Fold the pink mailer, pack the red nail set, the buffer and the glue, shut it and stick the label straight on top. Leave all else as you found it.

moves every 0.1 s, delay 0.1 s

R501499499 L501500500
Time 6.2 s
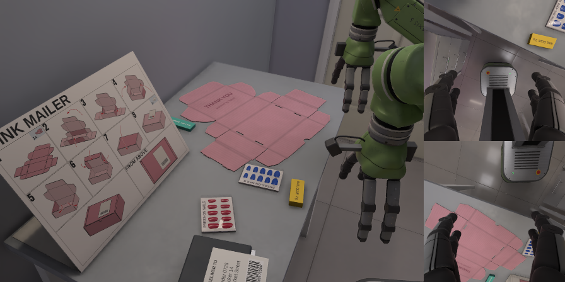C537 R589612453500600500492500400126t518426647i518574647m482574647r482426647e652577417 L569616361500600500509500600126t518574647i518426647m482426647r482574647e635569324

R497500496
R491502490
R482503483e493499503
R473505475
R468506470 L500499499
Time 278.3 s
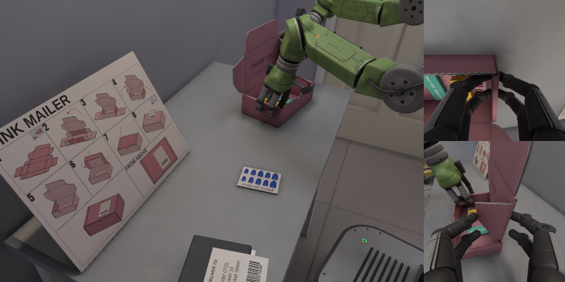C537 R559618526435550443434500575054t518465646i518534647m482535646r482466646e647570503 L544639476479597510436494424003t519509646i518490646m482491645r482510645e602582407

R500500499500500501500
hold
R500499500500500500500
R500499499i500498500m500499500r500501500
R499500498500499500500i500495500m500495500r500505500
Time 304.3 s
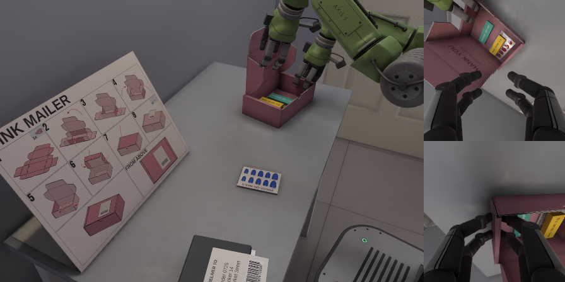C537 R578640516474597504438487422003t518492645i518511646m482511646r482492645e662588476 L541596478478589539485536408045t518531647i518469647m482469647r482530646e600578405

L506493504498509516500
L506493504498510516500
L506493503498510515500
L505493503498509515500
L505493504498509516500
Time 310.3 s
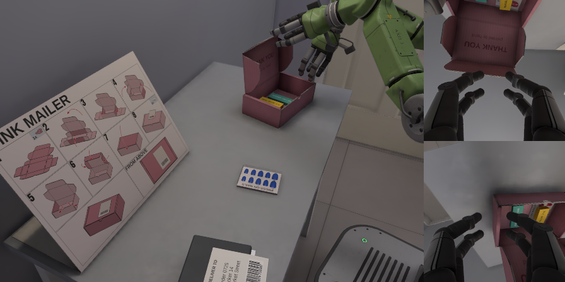C537 R585628518472596501439484422044t518470646i518530646m482530646r482471646e665584475 L550587495433552553445514417037t518526647i518474646m482473647r482526646e610591397

R526502522495502502500 L497493507507489487500
R516502516493507500500 L497493506506489487500
R505500508491511497500 L497493506506489486500
R498499503490513496500 L496493506507489486500
R496499502490514496500 L496493506507489487500
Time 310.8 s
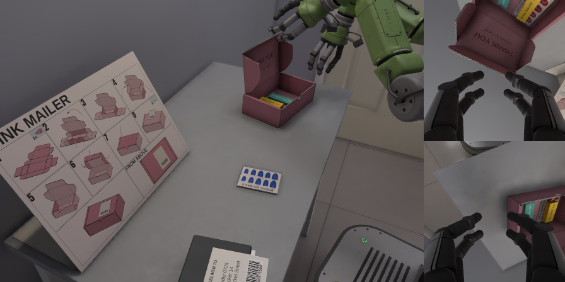C537 R592628525473596491428474435044t518470646i518530646m482530646r482471646e664582479 L548584499438563547470536412037t518526647i518474646m482473647r482526646e607587408

R496499501491515497500 L497494505507490487500
R496499502491515497500 L498496505507490487500
R496499502490515496500 L497497506507489487500
R496499502490514497500 L497498506507489487500
R496499501490514497500 L497499506507490486500
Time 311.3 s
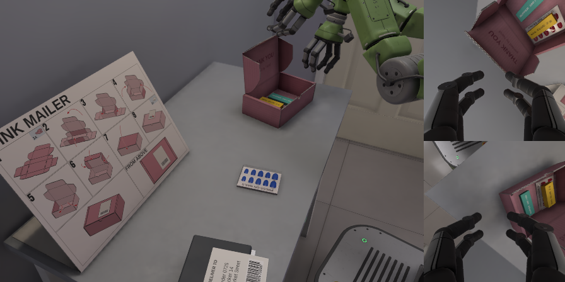C537 R590628526475595481412469463044t518470646i518530646m482530646r482471646e659578484 L547582503445572543499551414037t518526647i518474646m482473647r482526646e603582416

R496499501490514497500 L497498505507490486500
R496499502490515497500 L497498505507489487500
R496499502490515497500 L496498505507489487500
R496499501490514496500e493496511 L497499506507490487500
R497499502490514496500e493497510 L497498506507490487500e491493508
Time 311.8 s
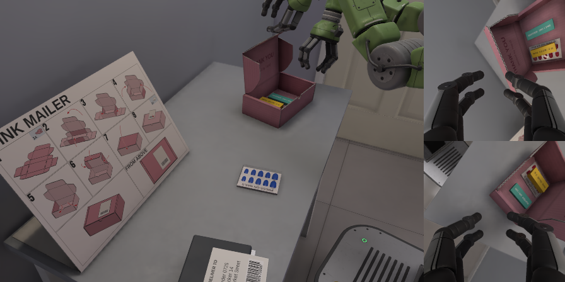C537 R587628527474592469404471495044t518470646i518530646m482530646r482471646e656575489 L545582506456579543530558424037t518526647i518474646m482473647r482526646e599576421

R497500502490514497500 L497498505507489487500e491494509
R496499502490514497500 L496499505507489487500
R496499501490515497500 L496499505507490486500
R497500501490515497500 L497498505507490487500
R497499501490514497500 L498498503506492490500
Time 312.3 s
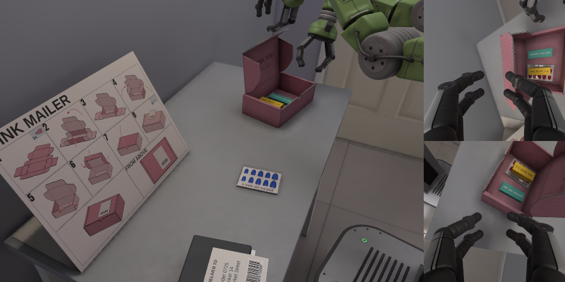C537 R585628529469586460406479527044t518470646i518530646m482530646r482471646e653572494 L543582510468583545558555440037t518526647i518474646m482473647r482526646e594572425

R497499502490514497500 L499498502504494493500
R496499502490515497500 L499499501502497496500
R496500501490515496500 L500499500501499499500
R496499501490514496500
R497499501491513497500
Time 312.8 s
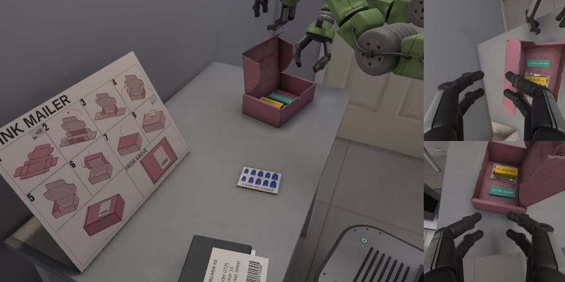C537 R582628530463580452416493554044t518470646i518530646m482530646r482471646e652570498 L543581511471584547565553446037t518526647i518474646m482473647r482526646e593571425

R498499501493511498500
R499500500495508498500
R499499499497504499500
R500499499
hold
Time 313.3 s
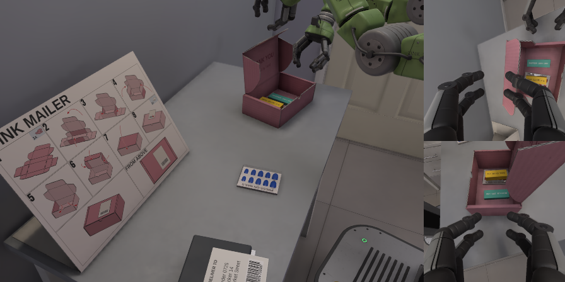C537 R581627530459577450423500564044t518470646i518530646m482530646r482471646e652569499 L543581511471584547565553445037t518526647i518474646m482473647r482526646e593571425

hold
Rt500497500i500503500m500503500r500497500
Rt500491500i500508500m500509500r500491500
Rt500486500i500513500m500514500r500486500
Rt500483500i500517500m500517500r500483500
Rt500483500i500518500m500518500r500481500
Rt500483500i500519500m500518500r500481500
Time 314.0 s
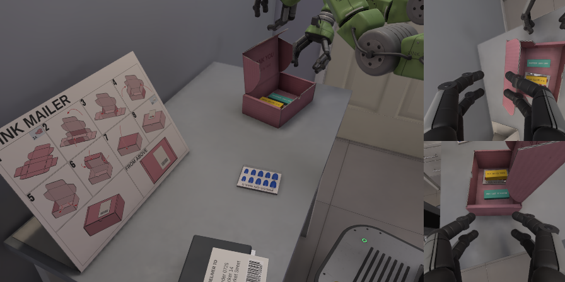C537 R581628530459577450423500564075t518454646i518545647m482545647r482455647e652569499 L543581511471584547565553445037t518526647i518474646m482473647r482526646e593571425

Rt500484501i500519500m500519500r500481500
Rt500482500i500519500m500519500r500482500
Rt500485500i500518498m500518498r500482498
Rt500484495i500517494m500517494r500483494
R500500498t500497498i500496500m500496500r500504500 L500500499
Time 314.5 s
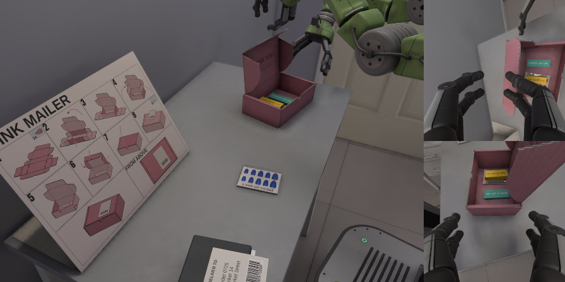C537 R581628530459577450423500564126t518427647i518574646m482574646r482426646e652569499 L543581511471584547565553445037t518526647i518474646m482473647r482526646e593571425

R496504494t500502501i500497502m500497502r500503502 L497504501499500498500
R492509490t500499500i500501500m500501500r500498500 L495507503498500497500
R490513487500501500500t500491496i500511495m500511495r500489495 L494508504497500496500
R489514486t500487492i500513492m500513492r500487492 L494508503497500497500
R490514486 L496504501
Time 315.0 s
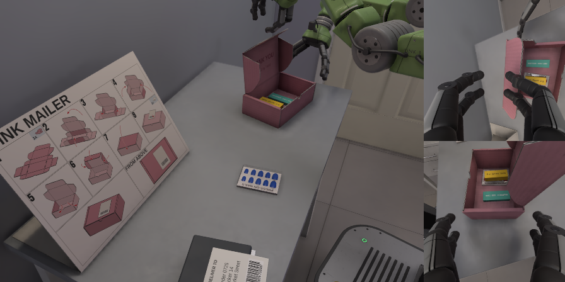C537 R578632526459577451424501565126t518419643i518580643m482580643r482420643e651572497 L541585513475587543567548444037t518526647i518474646m482473647r482526646e590569428

R491513487i500506496m500506496
R491512486
R492511488
R493508490 L501500499
R495505493
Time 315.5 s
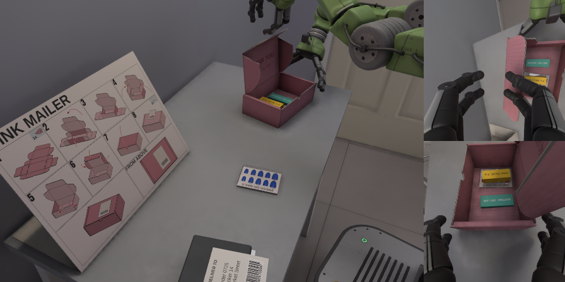C537 R572639520459577451424501565126t518412637i518588638m482588638r482412638e650575495 L540585513475587543568547443037t518526647i518474646m482473647r482526646e590569428

hold
R500500499
hold
hold
R500499498499500501500t500504503i500497502m500496502r500503502
R499500498498500502500t500510507i500491506m500491506r500508506
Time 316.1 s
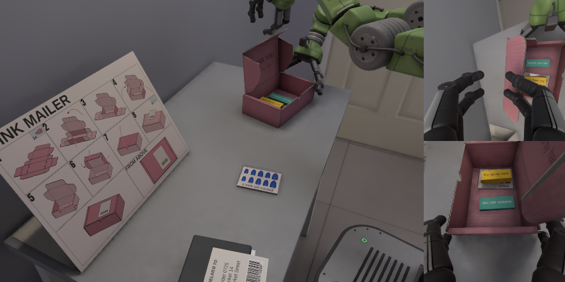C537 R571640519458576451424500565126t518412638i518588638m482588638r482412638e650575495 L540586513475587543568547443037t518526647i518474646m482473647r482526646e590569428

R498500497496500504500t500512508i500488508m500488508r500511508
R498500496494500505500t500512506i500489507m500489507r500512507
R499500497495500504500t500498498i500502498m500489504r500512504
R499501497497500503500t500502499i500493502m500495501r500507502 L501501499500500499500
Rt500506502i500483505m500489503r500513504 L504506496
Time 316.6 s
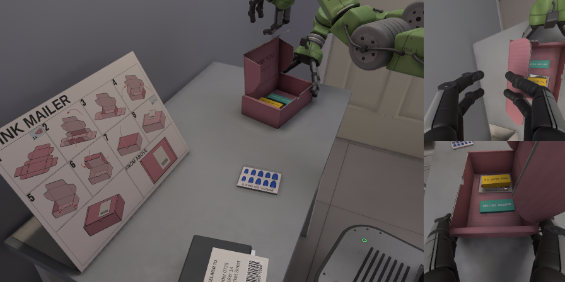C537 R570640517454569445424500565126t518421644i518581643m482574646r482424645e649576497 L540586513476587543568547443037t518526647i518474646m482473647r482526646e590569428

Rt500513505i500477508m500481505r500521506 L507511494499500498500
L508514493497501497500
Ri500484505r500522506 L507517493496501496500
Ri500485505 L504519496496500495500
Rm500482505 L501520499496500494500
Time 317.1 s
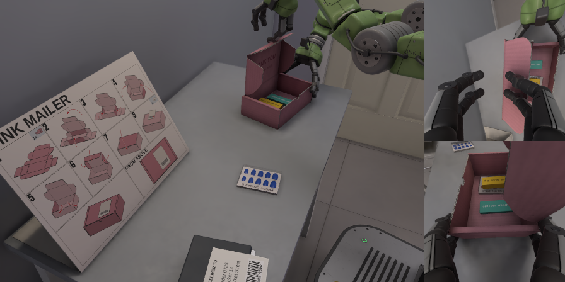C537 R570640517453568444424500565126t518425645i518573645m482573646r482425645e649576497 L543593510481590539570541441037t518526647i518474646m482473647r482526646e591571427

L500521500496500495500r500502501
L500523500496500495500r500506502
L503522496r500511504
R500500499 L508520492499500498500r500517507
L513517489r500520507
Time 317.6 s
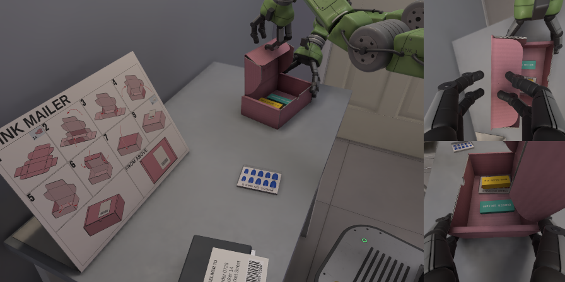C537 R570640517453568444424500565126t519425645i518574645m482573646r482425645e649576497 L544602510487593533572532439037t518526647i518474646m482473647r482518643e591572427

L515510487500500499500r500514504
L516508486r500508502
L516507486r500502501
L516510487i500502500r500499500
L514512488501500501500i500501500r500498499
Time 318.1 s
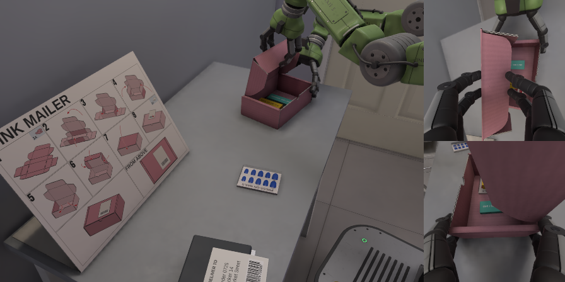C537 R570640517453568444424500565126t519425645i518573646m482573646r482425645e649576497 L552607503488594533573531439038t518526647i518472647m482473647r482534649e597576419

Ri500486504m500481505r500522506 L513515489r500497499
L513516489i500502500m500501500r500496499
L512517489501500501500m500502500r500495499
L511518490r500494499
L508516493m500503500r500493499
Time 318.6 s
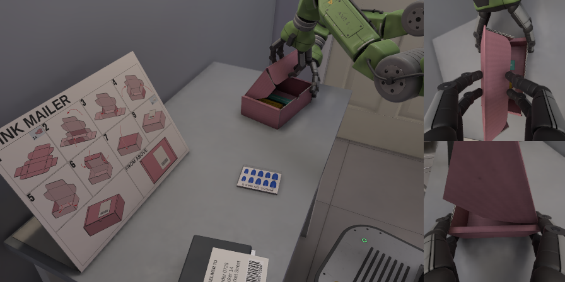C537 R570640517453568444424500565126t519425645i518573646m482573646r482426645e649576497 L559615497486593535572533439038t518526647i518472647m482471647r482532648e602581410

L505513496500500501500i500502500m500504500r500493499
L503508497r500492498
Li500502500m500505500r500491498
Lr500491498
L499502500m500505500r500491498
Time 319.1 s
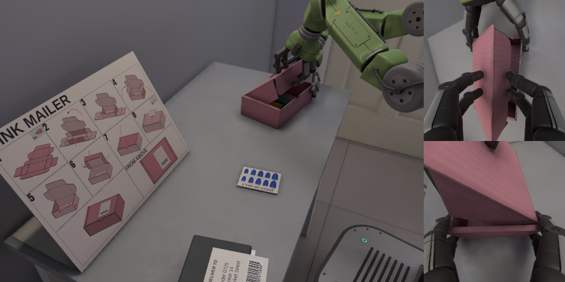C537 R570640517453569444424500565126t519425645i518573646m482573646r482426645e649576497 L561618496485593535572534440037t518527647i518473647m482471647r482530647e604583408

Lm500506500
L500504498501500500500m500506499r500490497
Ri500488504m500480505r500522506 L500507495i500501499
L501510493501500502500r500490497
Re500499500 L501513491502500503500r500490498e507511488
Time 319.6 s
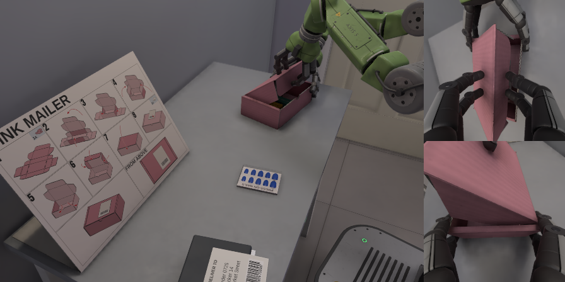C537 R570640517453569444424500565126t519425645i518573646m482573646r482426645e649576497 L561620495484592536572536440036t518527647i518475646m482473646r482528646e605584406

L502515491502499502500i500499500
Re501504500 L503515491501499501500m500506500e503504493
L505511491499500499500
L507509490496500496500r500492499
L506505492495500495500m500510498r500493499
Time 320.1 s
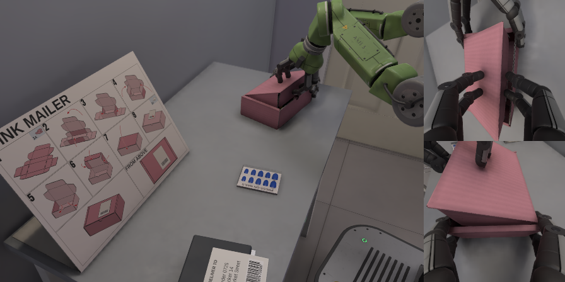C537 R570640517453569445424500565126t519425645i518573646m482573646r482426645e649577497 L563626491483591537571538441037t518527647i518474646m482469648r482525646e607586401

L505502494496500495500r500494499
Lm500511497r500496499
L501501498m500509498r500499500
Lr500505501
Lr500506501
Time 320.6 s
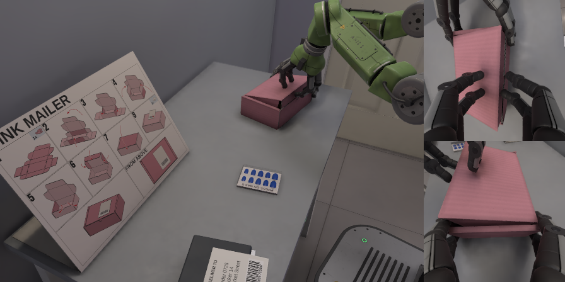C537 R570640517453569445424500565126t519425645i518573646m482573646r482426645e649577497 L565627489487594533573531439037t518527647i518474646m482476646r482520646e607585402

Rt499506502i500491503m500485504r500517505 L501500499499500499500
Rt500502501i500497501m500495502r500506502 L501501499498500496500m500504499
Rt500499500i500501500m500501500r500499500 L502502499496499494500
Rt500499500i500501500m500501500r500499500 L502503498493499491500m500503499r500501500
Rt500499500i500501501m500501500r500498500 L502504498491500489500
